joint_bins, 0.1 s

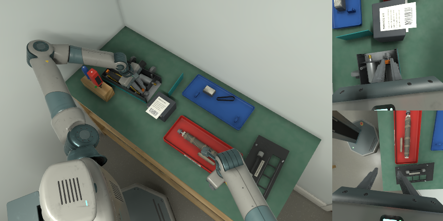R joints 113 21 -105 113 -72 76 -23, 504 -37 266, 0 0 -100, 94 34 0, 72. L joints 58 105 -87 116 90 -46 135, 366 600 68, 24 -13 -96, -80 -59 -13, 19. Torso joints 747. Base. Camera 303 -175 1297, 10 43 -89, 93 -36 -7

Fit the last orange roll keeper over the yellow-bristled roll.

128 128 128 128 128 128 128 144 128 127 129 127 128 125 129 0 128 128 128 128
